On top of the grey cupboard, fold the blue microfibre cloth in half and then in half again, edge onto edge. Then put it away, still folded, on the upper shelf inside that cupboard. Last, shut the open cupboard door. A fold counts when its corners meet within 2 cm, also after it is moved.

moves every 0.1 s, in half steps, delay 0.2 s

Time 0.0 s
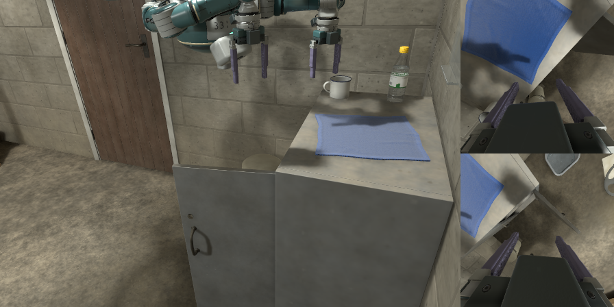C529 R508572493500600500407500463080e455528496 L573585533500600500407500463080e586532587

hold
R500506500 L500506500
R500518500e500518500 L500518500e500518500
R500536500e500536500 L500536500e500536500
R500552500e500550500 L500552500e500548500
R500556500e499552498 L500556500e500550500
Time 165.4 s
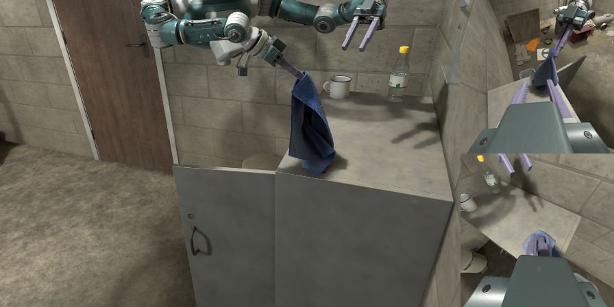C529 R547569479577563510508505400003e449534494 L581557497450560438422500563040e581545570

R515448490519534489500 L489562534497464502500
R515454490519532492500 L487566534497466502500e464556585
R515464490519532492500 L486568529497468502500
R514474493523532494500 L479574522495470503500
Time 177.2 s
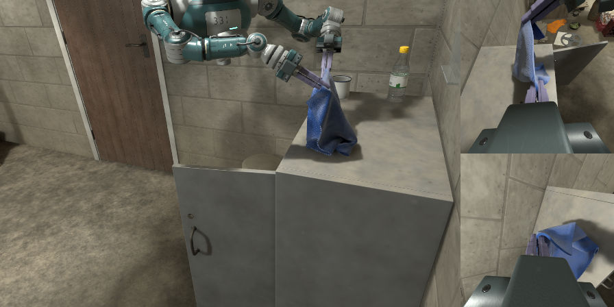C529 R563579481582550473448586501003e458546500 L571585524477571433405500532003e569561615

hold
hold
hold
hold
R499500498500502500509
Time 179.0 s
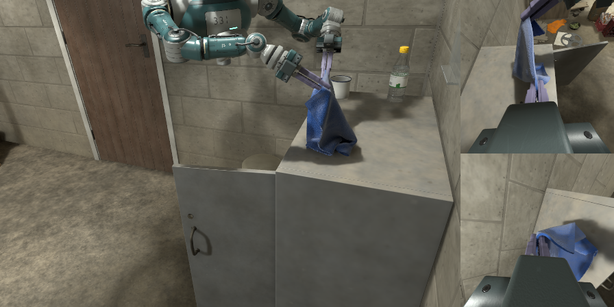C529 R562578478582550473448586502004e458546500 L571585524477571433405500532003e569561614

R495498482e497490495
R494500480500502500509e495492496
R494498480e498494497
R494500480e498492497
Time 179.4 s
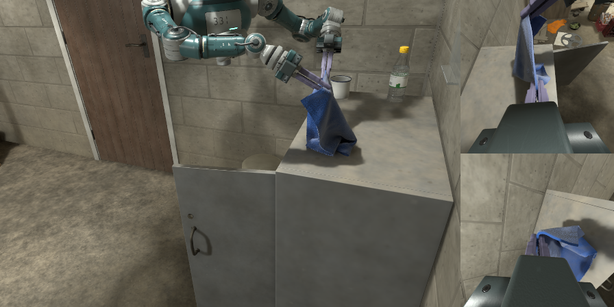C529 R562578476582550473448586502004e457544499 L571585524478571433405500532003e569561614

R494498480e501494497
R495498482
R496498481
R496500481
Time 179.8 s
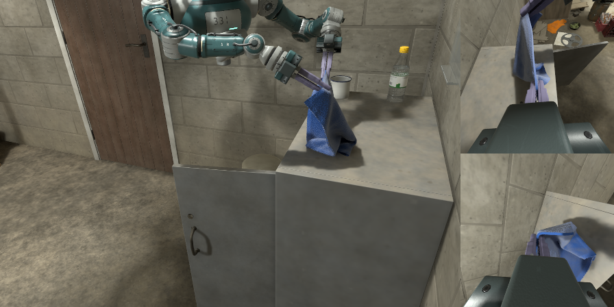C529 R561577473582550473449586502004e457543498 L571585524477571433405500532003e569561614

R495498482
R495498482
R494498480
R494500480
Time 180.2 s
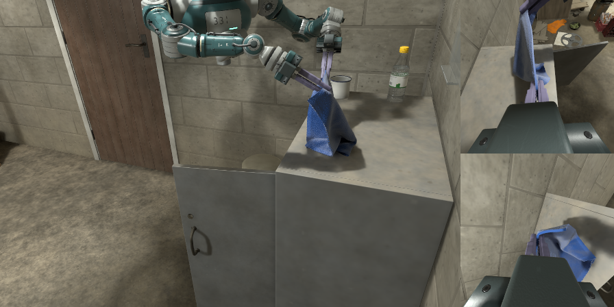C529 R561577471582550473449586502004e457542498 L571585524477571433405500532003e569561614

R495500482
R495498482
R495498482
R495498482
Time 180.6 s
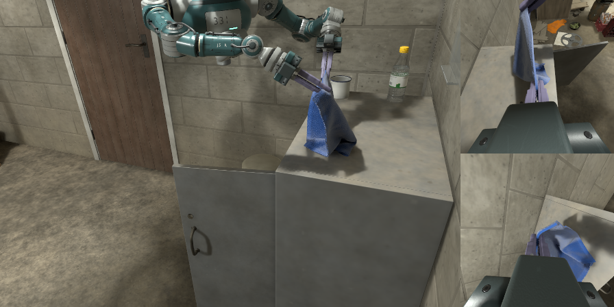C529 R560577468582550473449586502004e457541498 L571585524477571433405500532003e569561614

R494498480
hold
hold
R497500492
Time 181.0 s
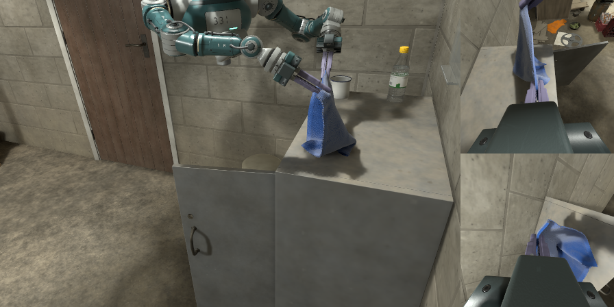C529 R559577466582550473449586502004e457541498 L571585524477571433405500532003e569561614

hold
hold
hold
hold
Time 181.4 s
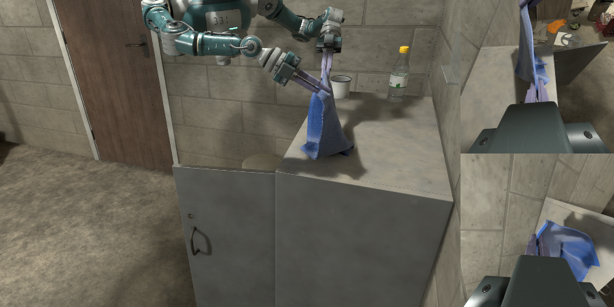C529 R559577466582550473449586502004e457541498 L571585524477571433405500532003e569561614

hold
hold
hold
hold
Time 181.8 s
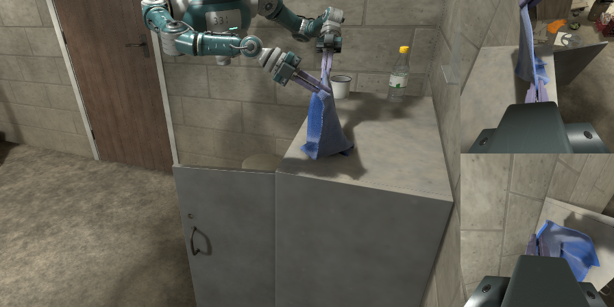C529 R559577466582550473449586502004e457540498 L571585524477571433405500532003e569561614

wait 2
R497500492
R496500488
R496498483
R495498482
R495498482
R495498482
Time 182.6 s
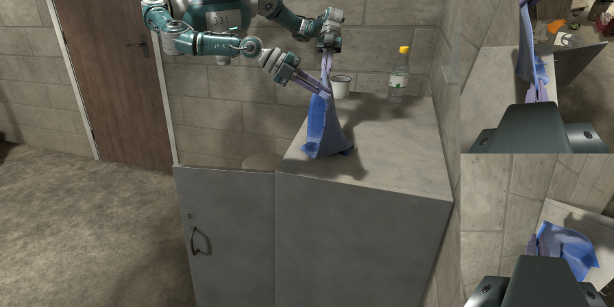C529 R559576464582550473448586502004e457540498 L571585524477571433405500532003e569561614

R495498482
R495498482
R495498482
R496498483
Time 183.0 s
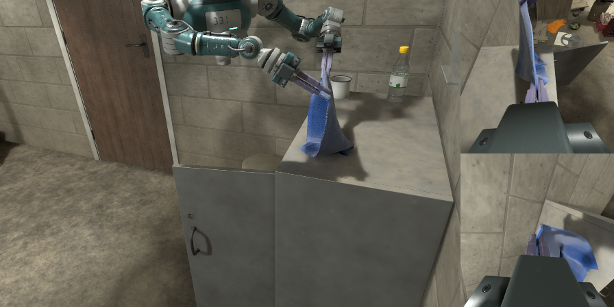C529 R558576462582550473448586502004e457540498 L571585524477571433405500532003e569561614

R496498483
R495500482
R497500485
hold
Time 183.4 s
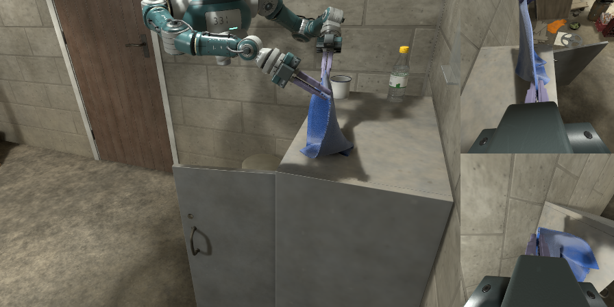C529 R557576459582550473449586502004e458540498 L571585524477571433405500532003e569561614

hold
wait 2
R498500497497500499490
hold
hold
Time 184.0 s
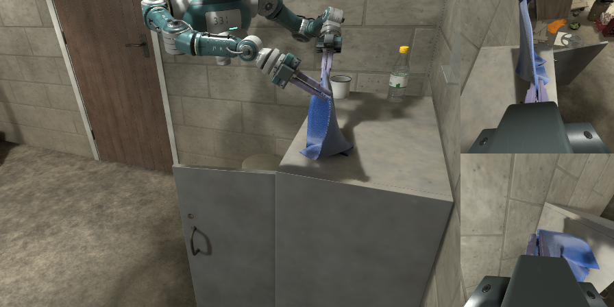C529 R557576458582550473448586502004e458540498 L571585524477571433405500532003e569561614

R498498494500502500500 L504498502
R499494496502504499500 L512492499497500495500
R498488497506506498500 L523480494495500489500
R496478501509508496500e492480491 L540464487491502480500
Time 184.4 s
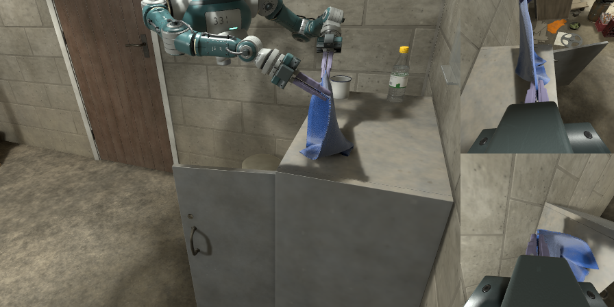C529 R557576458582550473449586502003e458540498 L571585524478571433405500532003e569561614

R495468503512512496500e489478491 L557450480488502472500
R495464506514514495500e486476490 L566440476483502465500
R496462508515514494500 L569438474482502464500
R496462508517512493500 L567436473484502463500
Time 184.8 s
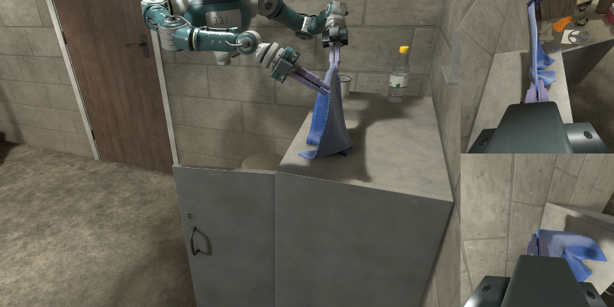C529 R557571459582550471451586510003e456537497 L579578521486569429407515533003e571559613

R496462508517512493500 L568436472484502463500
R496464508515514494500 L563440468484502463500
R492468506517514496500 L558448460487502463500
R488470504517516496500 L547458448491500462500
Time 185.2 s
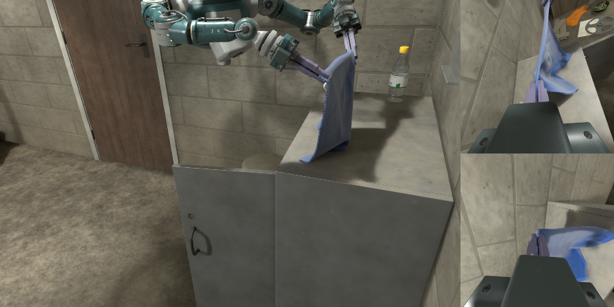C529 R556564461582550470456587523003e454534496 L592566516501563422414540532003e576554610

R484474501518516495500 L538466439493500461500
R484476501515514494500 L530474438495500462500e528440473
R486478500515512494500 L527478440495502465500e521460466
R486480500514514495500 L528478442496500466500e512496450
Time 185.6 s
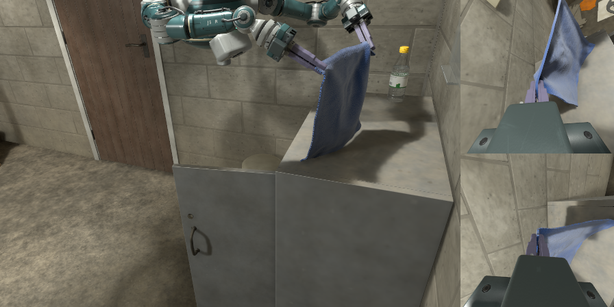C529 R554558461580550467462585537003e452532495 L600559506515557419427561530003e581546606

R486478500517516496500 L531476435495500465500e504528432
R484476501517516496500 L529474429495500462500e499538421
R483476500517514496500 L528472427496502459500
R483478500518516495500 L522474426498502458500
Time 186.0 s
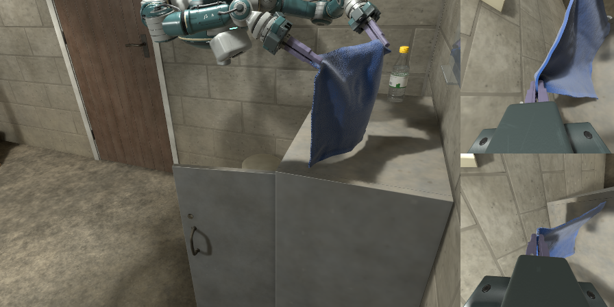C529 R551554461578551465468582548003e450530494 L606555494527551418442577529003e583544597

R483480500520516494500 L514478422499502460500
R481486501521518495500 L502482416502502460500
R480490502523518494500 L492486411503504462500
R481492504524520493500 L484490407504504461500
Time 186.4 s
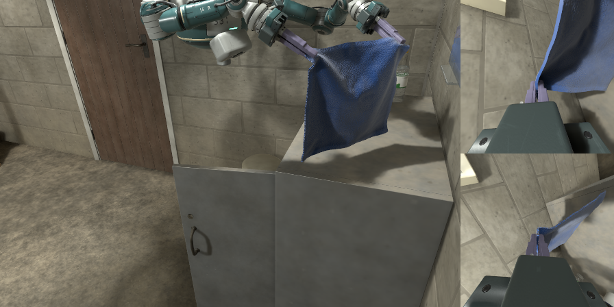C529 R547550461576553463477576561003e448528493 L610551480538542417465589529003e582549582

R480494502524520493500 L479492403505506462500
R480494502525520495500e491492497 L477494404507506461500
R480494502525518495500e489492498 L478492406505506462500
R482492503523516494500e492492498 L479494417506504467500
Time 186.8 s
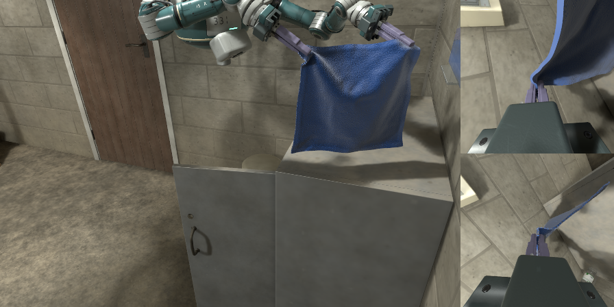C529 R543549462574556462489566574003e446528493 L607549462544535417488594533003e577550565

R485496503517512496500e492496498 L483496436505504475500
R492498503510508498500 L488498462503502483500
L496498483
R500500500
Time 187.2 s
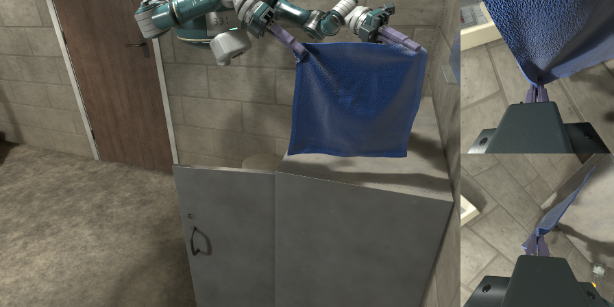C529 R540548462572559462498555583003e444527493 L603548447549529417508593537003e569547551

hold
hold
hold
hold
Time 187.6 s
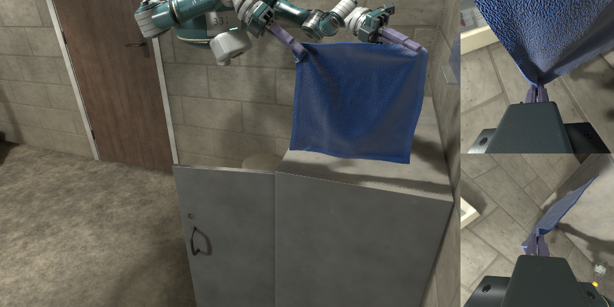C529 R540548462571559462499554584003e444527493 L603547446549528417510592537003e567546549

R501500502
hold
hold
hold
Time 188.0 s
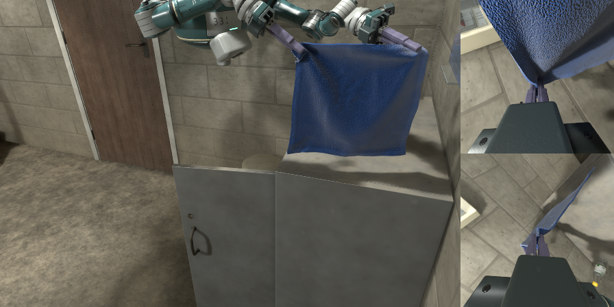C529 R540548463571559462499554584003e444527493 L603548446549528417510592537003e568546549

hold
hold
hold
hold
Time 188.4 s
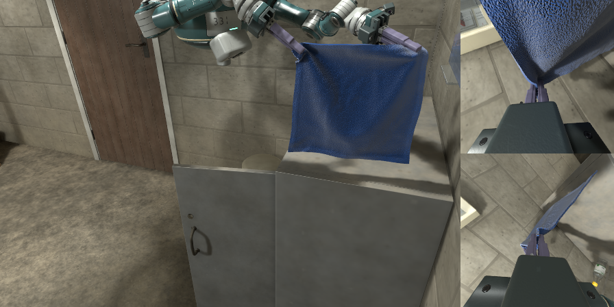C529 R540548463571559462499554584003e444527493 L603548446549528417510592537003e568546549

hold
hold
hold
hold
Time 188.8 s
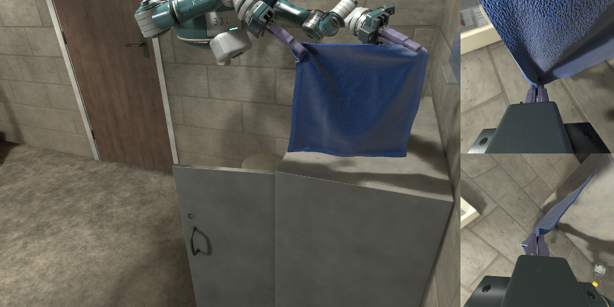C529 R540548463571559462499554584003e444527493 L603548446549528417510592537003e568546549

hold
hold
hold
hold
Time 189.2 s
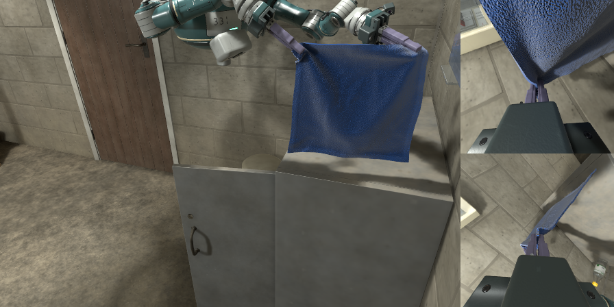C529 R540548463571559462499554584003e444527493 L603548446549528417510592537003e568546549

R502512510e502516499 L503512508503500498500
R508526522502500499500e504534502 L508526519506500498500
R516550540503498498500e509564506 L513550537512498496500
R519564552505498497500e516582513 L519564548515496497500
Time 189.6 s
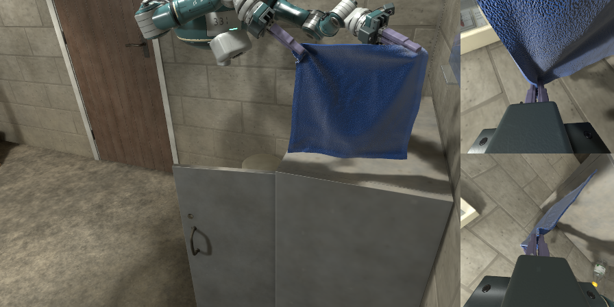C529 R540549464571559463499554584003e444527493 L603549447549529418510592538003e568547549

R522576560507496495500e520598522 L521578556518494495500
R522576563507496495500e523600533 L522578560518494495500
R523576562508496497500e522598543 L522578560519494496500
R522578563508498497500e525596553 L522578560519494496500
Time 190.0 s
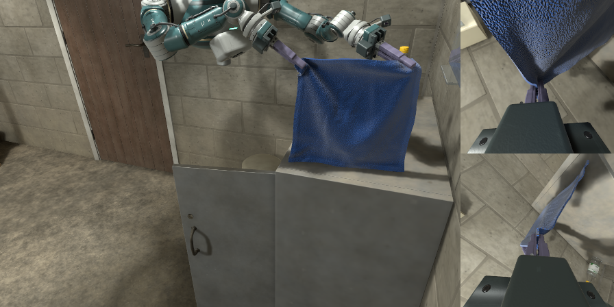C529 R544561474573559466498552586003e447542495 L607561456552535422511588547003e571551556

R523578562508496497500e523592562 L524578559519496496500
R523576565508496497500e522586570 L523576562520496498500
R524574566509494499500e523576576 L523574565522496500500
R523572569510494500500e524566583 L523574565522496500500
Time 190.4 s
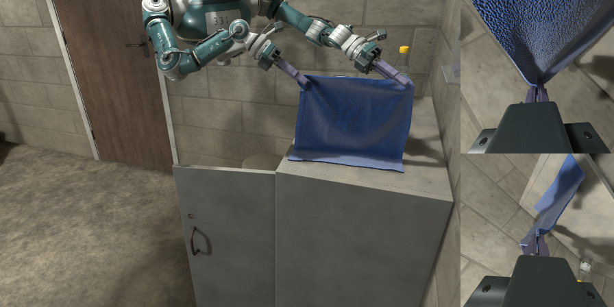C529 R548576486575559471497547588003e451560505 L611576468555543429512581558003e574556565

R523574569510492500500e519552577 L524574566522496500500
R525574571510492500500 L522574567522496500500
R523574569510492500500 L523574569522496500500
R523572569510492500500 L523574569520496501500
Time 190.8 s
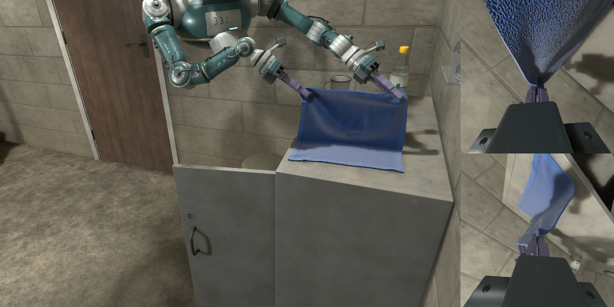C529 R553591499577560478493542591003e455573520 L615591481557552437510572569003e576557573

R525572571512492499500 L525572568518498502500
R523574572512492499500 L523574569519498504500
R522572570512490499500 L524572566518498505500
R522574567512490499500 L522574567519498506500
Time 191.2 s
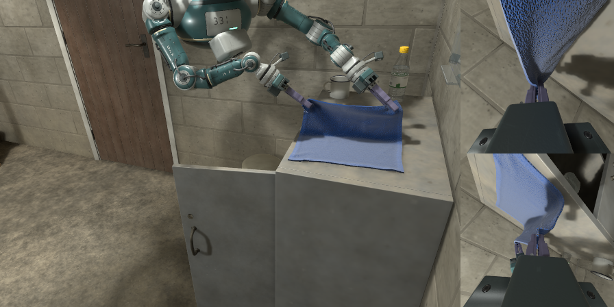C529 R557605512578561486489536593003e457578529 L620605494558560445509562578003e577558580

R522572567513490498500e516500523 L522572567519498506500
R521570566513492498500e518498519 L523570565518498505500
R518556554510494500500e518494509 L518556551513500505500
R512538538507494500500e517492500 L512538535509500503500
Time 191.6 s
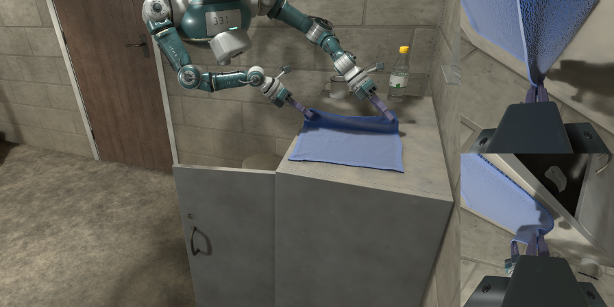C529 R562619526579561496483528594003e459579535 L624619507556569454505553585003e578558585

R506520520e508494494 L506520520
hold
hold
hold
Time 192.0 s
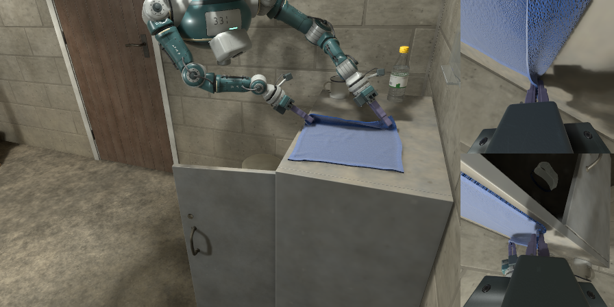C529 R564626532579561500480525595003e462578536 L626626513555572457504548587003e578559587

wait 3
R501494504502496499500 L505494507505506497500
R504488509502494496500 L507488514512512492500
R507484517501490494500 L511484524518520487500
R508486522502488492500 L513486530523524484500
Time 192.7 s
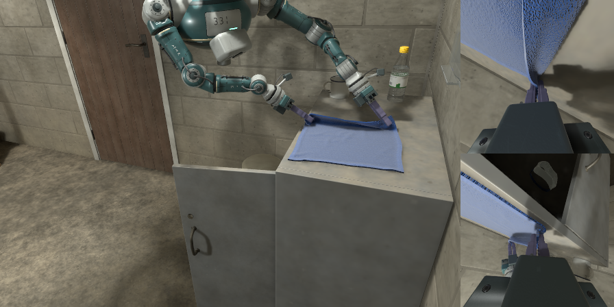C529 R564625533579561502479525595003e462578536 L627625514555572458507547588003e578559587

R507494524500486490500 L518494534525526483500
R506506523500486490500 L519504535525526483500
R505512521502488492500 L518512534520524486500
R503512515503490493500 L514512527515518487500
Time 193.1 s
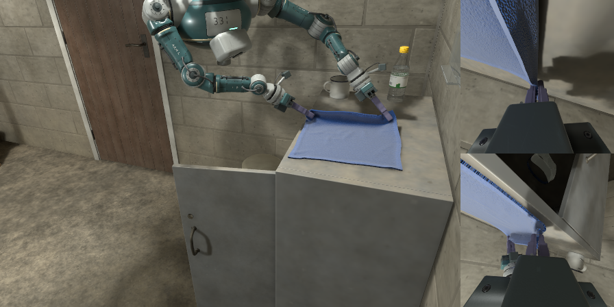C529 R565623537582556508473526593003e462578535 L629623520556572460525532591003e580554590

R501506509 L509508516509510492500
hold
hold
hold
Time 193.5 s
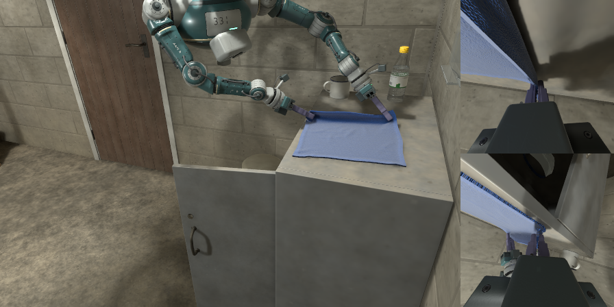C529 R566625539584553513469526592003e463577533 L632625524557572460537522591003e581553592

hold
hold
R500500500498500501527 L500500500500500500527
hold
R501500502500500500500
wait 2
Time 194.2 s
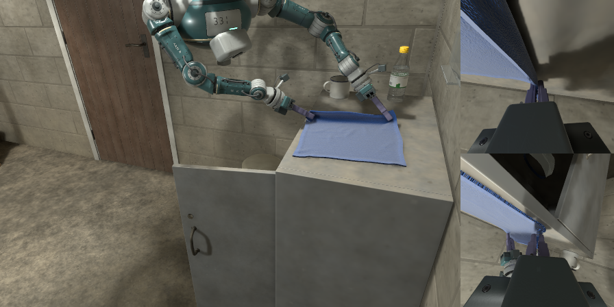C529 R566625539584553513469526592003e463577533 L632625524557572460536522591003e581553592

hold
hold
hold
R494494499 L497494502
